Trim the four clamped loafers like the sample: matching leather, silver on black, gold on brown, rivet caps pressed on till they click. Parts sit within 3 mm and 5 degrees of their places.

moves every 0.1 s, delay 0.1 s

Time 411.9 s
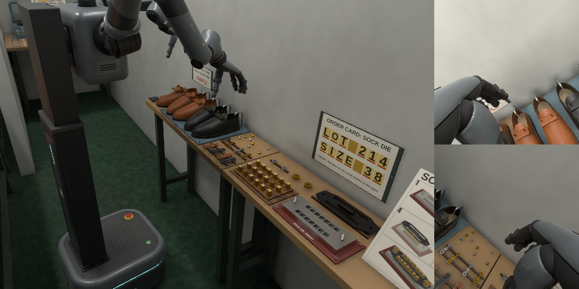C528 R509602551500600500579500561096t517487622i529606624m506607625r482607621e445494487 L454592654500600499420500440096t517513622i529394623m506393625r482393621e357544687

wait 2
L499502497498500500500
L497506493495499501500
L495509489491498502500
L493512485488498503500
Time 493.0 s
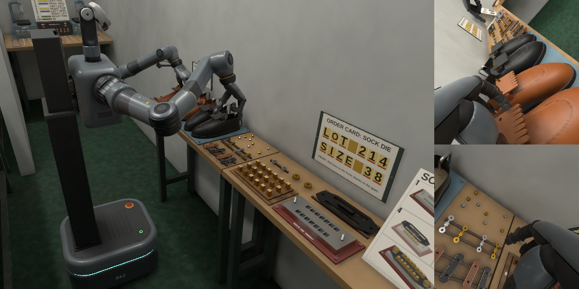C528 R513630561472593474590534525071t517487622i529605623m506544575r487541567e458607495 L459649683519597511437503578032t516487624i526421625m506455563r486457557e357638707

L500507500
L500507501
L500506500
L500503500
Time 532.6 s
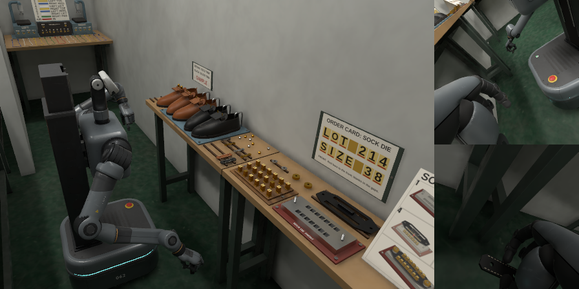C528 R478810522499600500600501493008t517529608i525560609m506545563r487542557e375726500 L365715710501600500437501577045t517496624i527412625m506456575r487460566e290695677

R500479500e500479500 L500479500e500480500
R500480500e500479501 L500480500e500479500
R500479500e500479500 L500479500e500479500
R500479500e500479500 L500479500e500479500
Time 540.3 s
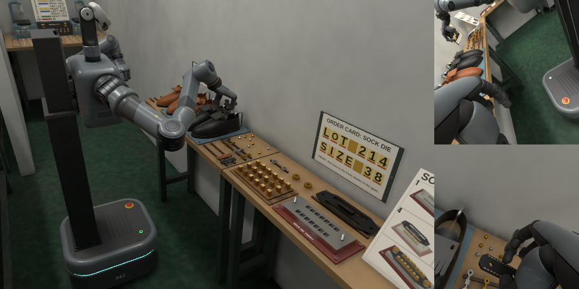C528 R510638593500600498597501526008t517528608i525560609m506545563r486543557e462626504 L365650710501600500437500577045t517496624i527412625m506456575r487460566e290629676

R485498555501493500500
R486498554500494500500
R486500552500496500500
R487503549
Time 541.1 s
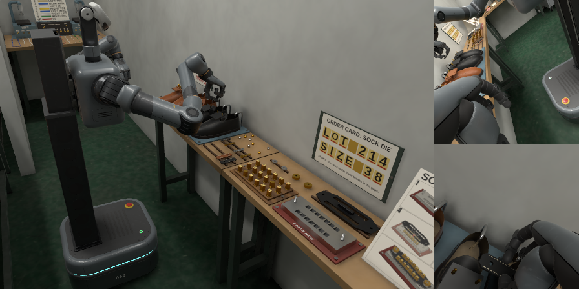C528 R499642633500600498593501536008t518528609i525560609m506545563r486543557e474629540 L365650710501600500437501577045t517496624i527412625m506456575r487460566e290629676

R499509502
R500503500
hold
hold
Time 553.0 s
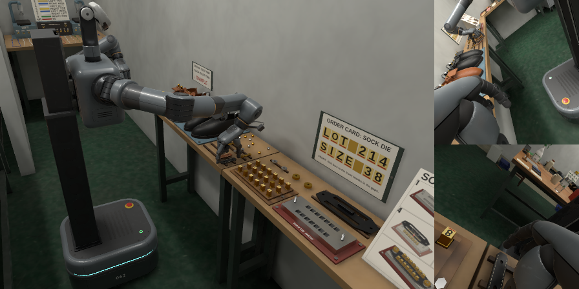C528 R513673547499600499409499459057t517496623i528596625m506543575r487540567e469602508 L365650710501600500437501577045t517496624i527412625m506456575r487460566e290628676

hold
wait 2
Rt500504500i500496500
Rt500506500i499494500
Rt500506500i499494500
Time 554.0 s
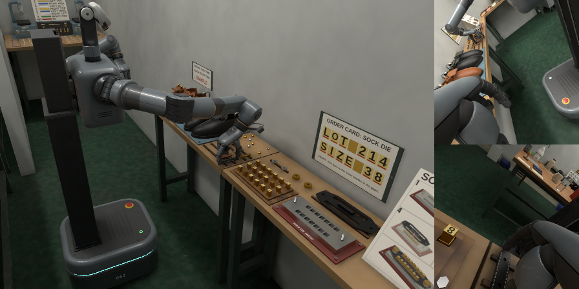C528 R513674546499600499409499459047t517503623i527589625m506543575r487540567e469603508 L365650710501600500437501577045t517496624i527412625m506456575r487460566e290628676

Rt501516500i499484500r500500497
Rt501517500i499483500m500500497
Rt502517500m500500497r500500497
Rm500500497r500500497
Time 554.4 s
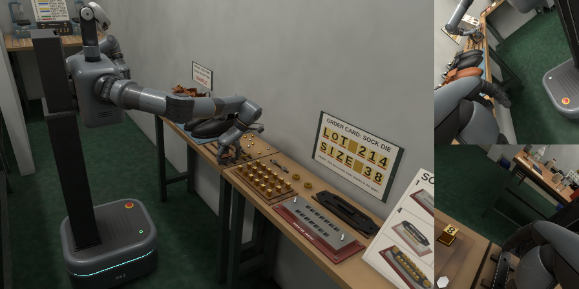C528 R513674546499600499409499459045t515504623i527588625m506544572r487540564e469603508 L365650710501600500437501577045t517496624i527412625m506456575r487460566e290628676

Rm500500497r500500497
Rt503517500m500500497r500500497
R500499500
R500492500m500500497r500501497
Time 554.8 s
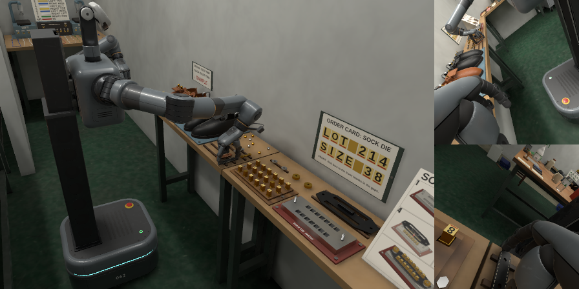C528 R513674546499600499409499459045t516504623i527588625m506544568r487540561e469603508 L365650710501600500437501577045t517496624i527412625m506456575r487460566e290628676

R500483502500501500500
R499475508500506500500m500500497r500501498
R499471516500513500500
R499475525500517501500
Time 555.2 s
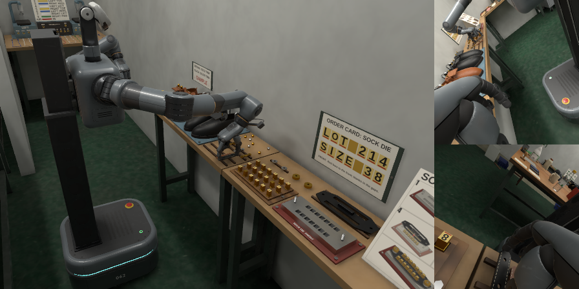C528 R513666549500600499406499465046t516504624i527588625m506544565r487542558e469600508 L365650710501600500437501577045t517496624i527412625m506456575r487460566e290628676

R499483531500518501500t503517500m500501499r500501499
R499487532501519500500e507496511
R499488531501520500500e505496509
R499488530500519500500e503496508
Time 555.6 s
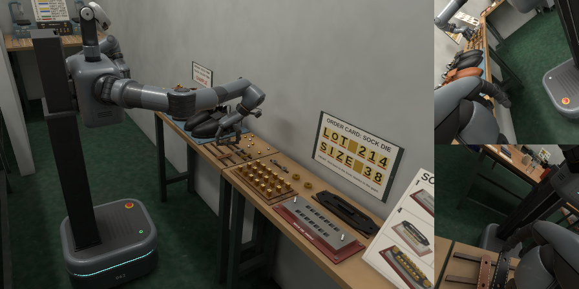C528 R513658562499600500400499493046t516504624i527588625m506545564r486543557e471598513 L365650710501600500437501577045t517496624i527412625m506456575r487460566e290628676

R499489529500519500500
R499489528501519500500
R499489527501519500500
R499489527501519500500
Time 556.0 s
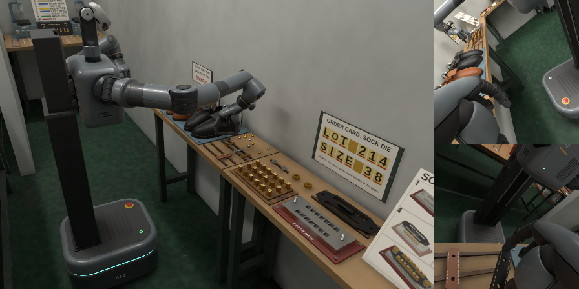C528 R512653574499600500402499521046t517504624i527588625m506545563r486543556e472597515 L365650710501600500437501577045t517496624i527412625m506456575r487460566e290628676

R499489527501519500500
R499490527501519500500
R498489527501519500500
R498489527500519500500
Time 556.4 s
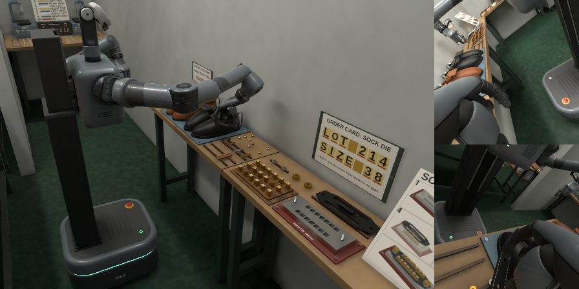C528 R511649586499600501412499548046t517504624i527588625m506545563r486543556e473596516 L365650710501600500437501577045t517496624i527412625m506456575r487460566e290628676

R499489527500519500500e500492502
R499489529501519500500
R499488529501519500500
R499488530501519500500
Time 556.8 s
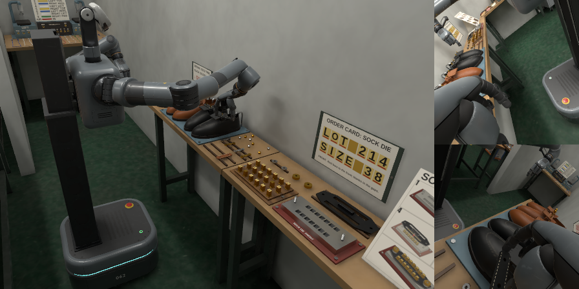C528 R510644599499600501430498571046t517504624i527588625m506545563r486543556e473594517 L365650710501600500437501577045t517496624i527412625m506456575r487460566e290629676

R499488531501519500500
R499490532501518500500
R499493531501516499500
R498503521500512499500
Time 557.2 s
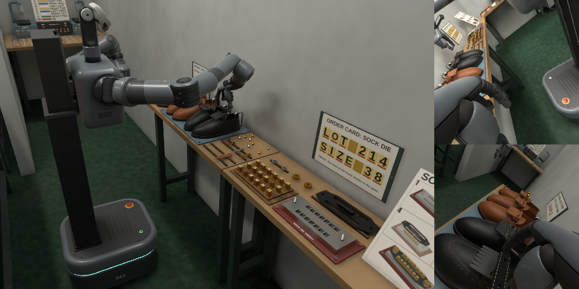C528 R510639612499600502452498588046t517504624i527588625m506545563r486543556e474592520 L365650710501600500437501577045t517496624i527412625m506456575r487460566e290629676

R499510509500509500500
R500509502
hold
R500501500501500499500
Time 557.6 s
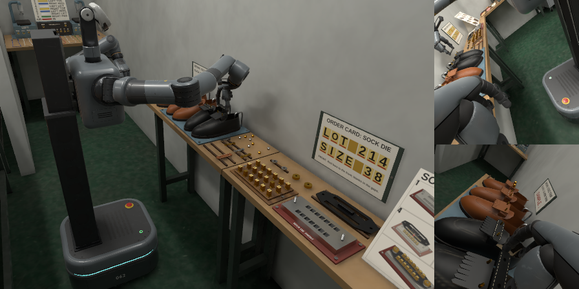C528 R509642616499600502462498592046t517504624i527588625m506545563r486543556e474593520 L365650710501600500437501577045t517496624i527412625m506456575r487460566e290629676

hold
hold
R494503498501499498500e498496495
R489506497502498496500
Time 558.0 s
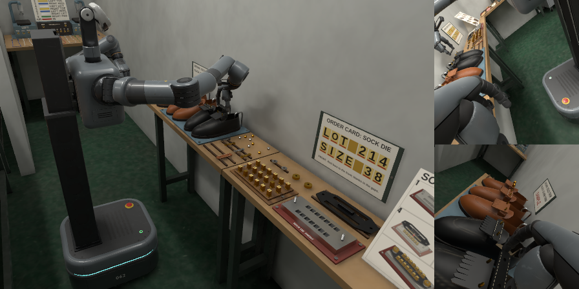C528 R509642616500600503462497592046t517504624i527588625m506545563r486543556e473592519 L365650710501600500437501577045t517496624i527412625m506456575r487460566e290629676

R490508497502498495500
R493509498
R497506499
R500502500500500500500
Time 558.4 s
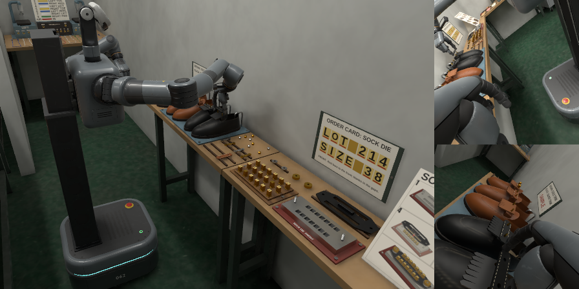C528 R505645615505600505460498591046t517504624i527588625m506545563r486543556e472592515 L365650710501600500437501577045t517496624i527412625m506456575r487460566e290628676

hold
hold
hold
R500502500
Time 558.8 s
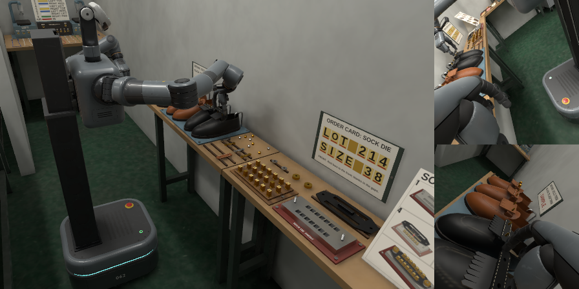C528 R506645615505600505460498591046t517504624i527588625m506545563r486543556e472592515 L365650710501600500437501577045t517496624i527412625m506456575r487460566e290628676

R500503500
R500504499
R500505499
R500505500
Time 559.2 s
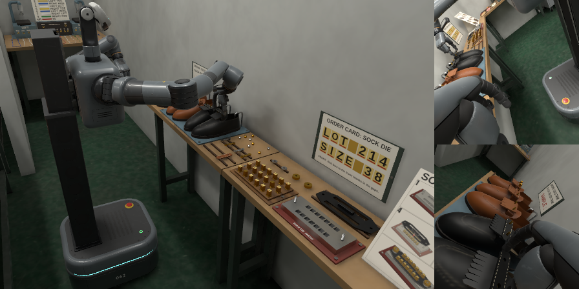C528 R506647615505600505460498591046t517504624i527588625m506545563r486543556e472593515 L365650710501600500437501577045t517496624i527412625m506456575r487460566e290628676

R500505500
R500505500
R500505500
R500505500
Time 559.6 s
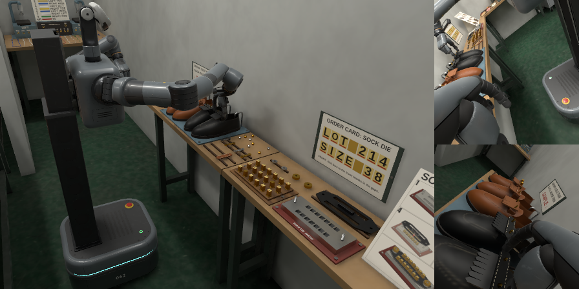C528 R506649615505600505460497591046t517504624i527588625m506545563r486543556e472594515 L365650710501600500437501577045t517496624i527412625m506456575r487460566e290628676

R500504500
R500503500
hold
hold
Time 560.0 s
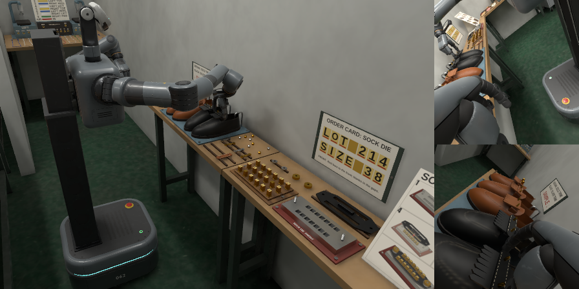C528 R506651615505600505460497591046t517504624i527588625m506545563r486543556e472594515 L365650710501600500437501577045t517496624i527412625m506456575r487460566e290628676

Rt503513500i499487499
Rt501504500i500496500
Rt500499500i500501500
Rt500499500i500501500
Rt500498500i500502500
Rt500498500i500502500
Rt500494500i501506500m500500502r500499502
Rt500495500m500500506r500499505
Rr500499505
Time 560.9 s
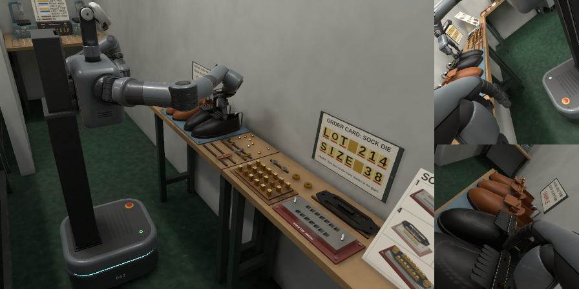C528 R506651615505600505460498591056t517497623i528595625m506544566r487542559e472594515 L365650710501600500437501577045t517496624i527412625m506456575r487460566e290628676

Rm500500506r500499506
Rm500500505r500499505
Rm500499505r500499504
hold
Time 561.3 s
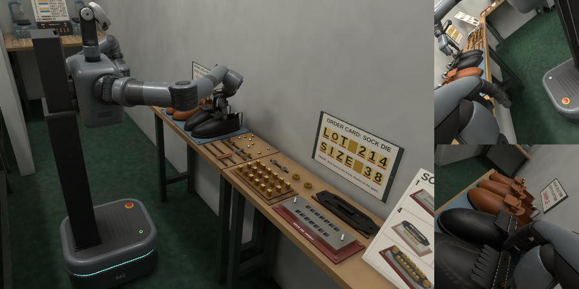C528 R506651615505600505460498591058t516496623i528596625m506544573r487540565e472594515 L365650710501600500437501577045t517496624i527412625m506456575r487460566e290628676

Rr500500501
R500498500r500500501
R500491500
R499484498
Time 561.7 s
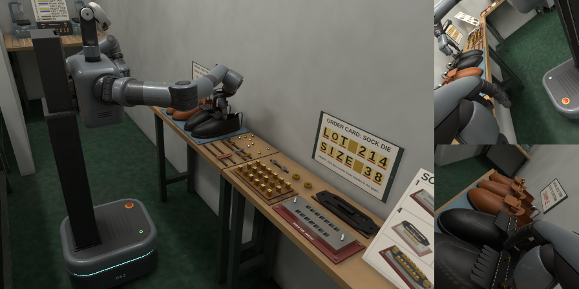C528 R506650615505600505460498591057t517496623i528596625m506543575r487540566e472594515 L365650710501600500437501577045t517496624i527412625m506456575r487460566e290628676

R498479492500495500500
R496479485500489500500
R494490478500485501500
R493503473499483501500e496499493
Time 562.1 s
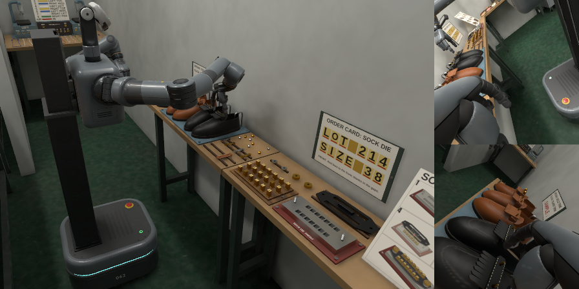C528 R504642610504600506448497585057t517496623i528596625m506543575r487540567e470592513 L365650710501600500437501577045t517496624i527412625m506456575r487460566e290628676

R494510473499481501500e497499495
R494510475499481501500e498503496
R494510476499481501500e499505497
R494510476499481501500e499503498
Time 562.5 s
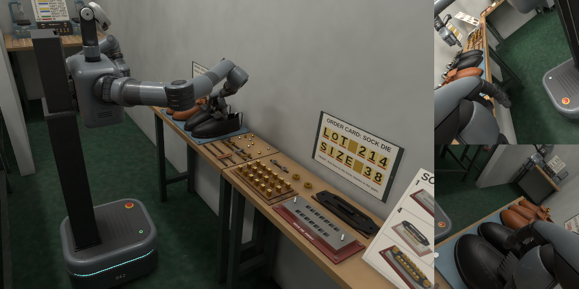C528 R501646598502600506426498567057t517496623i528596625m506543575r487540567e469593511 L365650710501600500437501577045t517496624i527412625m506456575r487460566e290628676

R495510477499482501500e500503499
R497510477498482501500
R498511478498481501500
R499511478499481500500
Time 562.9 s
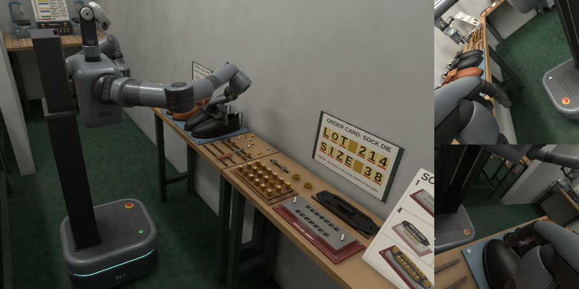C528 R500650588500600505410498544057t517496623i528596625m506543575r487540567e469595510 L365650710501600500437501577045t517496624i527412625m506456575r487460566e290628676

R501511478499482500500
R502510478498482500500
R502511479498482500500
R504511479498482500500
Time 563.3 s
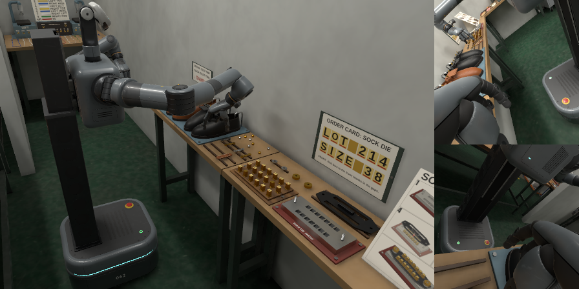C528 R501655579499600503402498518057t517496623i528596625m506543575r487540567e470597511 L365650710501600500437501577045t517496624i527412625m506456575r487460566e290628676

R505512478499481500500
R506512478499481500500
R508513477498482500500e501503502
R509513477498482500500e501502502 Le501503500
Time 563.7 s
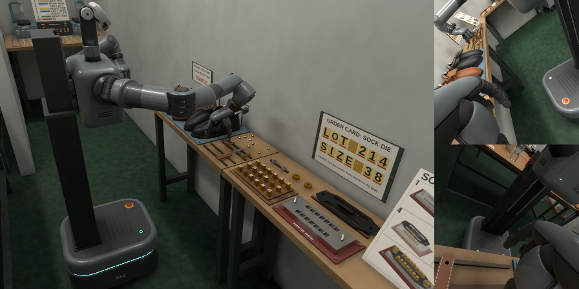C528 R503660570498600502400498494057t517496623i528596625m506543575r487540567e470599511 L365650710501600500437501577045t517496624i527412625m506456575r487460566e290628676

R511514477499482499500e501504501
R511514478499483499500e500505500
R510511482499487499500e500503500
R507508487499491499500
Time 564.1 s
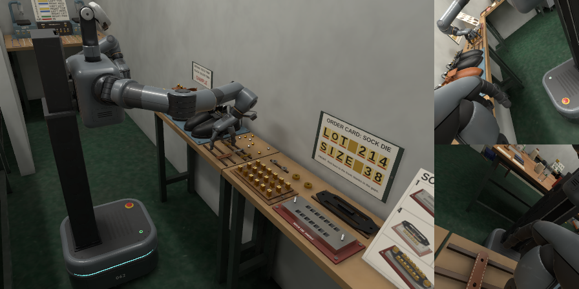C528 R508666560499600500406499467057t517496623i528596625m506543575r487540567e471601512 L365650710501600500437501577045t517496624i527412625m506456575r487460566e290629676

R504504493
R501502497500498500500
R500500500
hold
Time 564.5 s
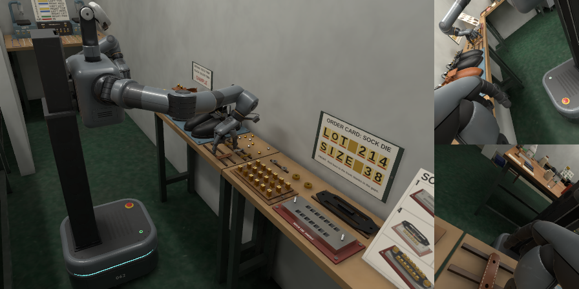C528 R510667558499600500407499462057t517496623i528596625m506543575r487540567e470601511 L365650710501600500437501577045t517496624i527412625m506456575r487460566e290629676

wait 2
R499504497
R498509494
R499512495
R500512497500499500500
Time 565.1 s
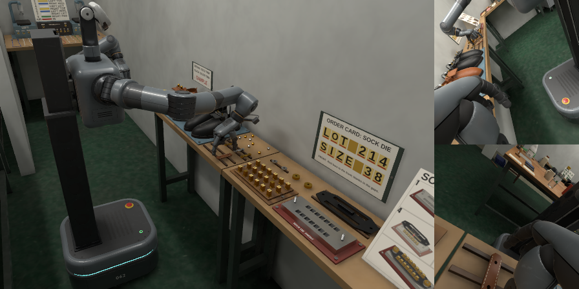C528 R509670557499600500407499462057t517496623i528596625m506543575r487540567e470602511 L365650710501600500437501577045t517496624i527412625m506456575r487460566e290629676

R500511499
R499508499
R500504500
R500501500
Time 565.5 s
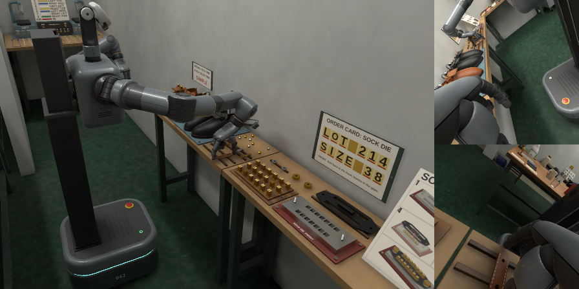C528 R509674556499600500408499461057t517496623i528596625m506543575r487540567e470603511 L365650710501600500437501577045t517496624i527412625m506456575r487460566e290629676

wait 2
Rt500506500i499495500
hold
Rt500505500i499495500
Rt500505500i499495500
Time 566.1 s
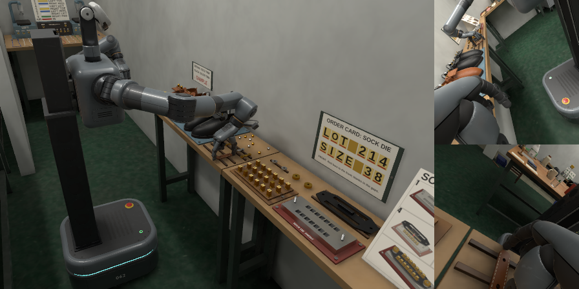C528 R509674556499600500408499461051t517501624i528592625m506543575r487540567e470603511 L365650710501600500437501577045t517496624i527412625m506456575r487460566e290629676

Rt500505500i499495500
Rt500501500i500499500
Rt501507501i500493501m500500499r500500499
Rt501513500i499487500m500500497r500500497
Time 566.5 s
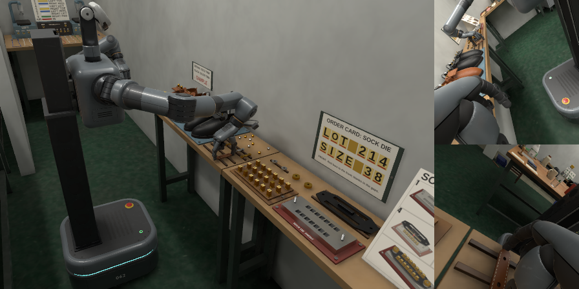C528 R509674556499600500408499461048t516503623i528590625m506543575r487540567e470603511 L365650710501600500437501577045t517496624i527412625m506456575r487460566e290629676

Rt501517500i499483500
Rm500500497r500500497
Rt502517500i499483499m500500497r500500497
Rm500500497r500500497
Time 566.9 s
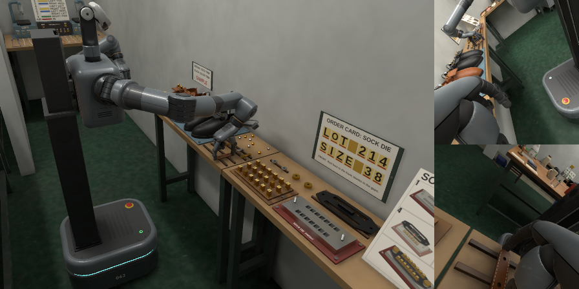C528 R509674556499600500408499461045t516504624i527588625m506543571r487540564e470603511 L365650710501600500437501577045t517496624i527412625m506456575r487460566e290629676

Rm500500497r500500497
hold
Rm500500497r500501497
R500495500
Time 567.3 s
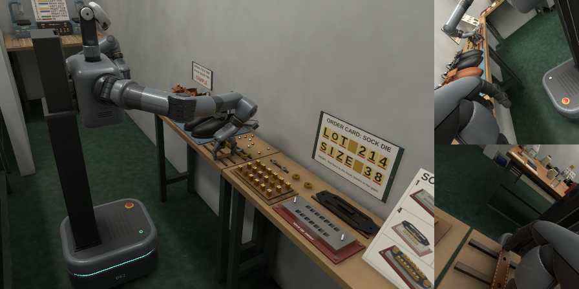C528 R509674556499600500408499461045t515504624i527588625m506544568r487540560e470603511 L365650710501600500437501577045t517496624i527412625m506456575r487460566e290629676

R499487500t503517500m500500497r500501498
R494483507500502500500
R486484517500506500500m500501498r500501499
R478485527499511500500
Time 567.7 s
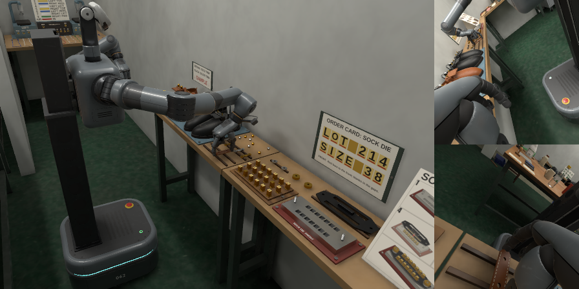C528 R506668559499600500406499465045t516504624i527588625m506544564r487542557e470601510 L365650710501600500437501577045t517496624i527412625m506456575r487460566e290629676

R471485534500514500500e500493500
R468485538500517500500e500490501
R468485539501519501500
R470485540501519501500
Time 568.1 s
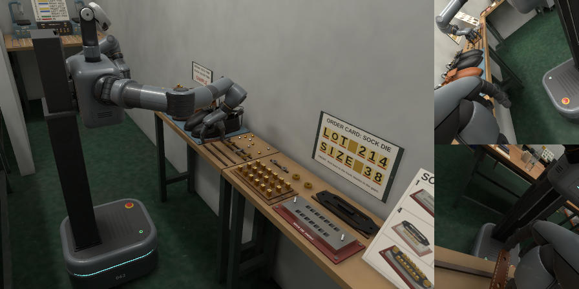C528 R493661575499600499401499489046t516504624i527588625m506545564r487542557e470598510 L365650710501600500437501577045t517496624i527412625m506456575r487460566e290629676

R473486540501519501500
R476486540501519501500
R480487540501519501500
R484487541501519500500e505495510
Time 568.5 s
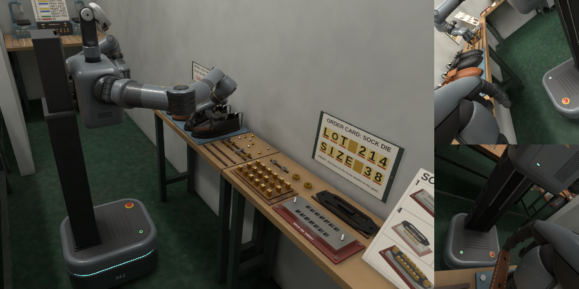C528 R482655592499600500401499517046t516504624i527588625m506545564r487542557e471597513 L365650710501600500437501577045t517496624i527412625m506456575r487460566e290629676

R488487542501519500500
R491488543501519500500
R494488544501519500500
R497488544501520500500
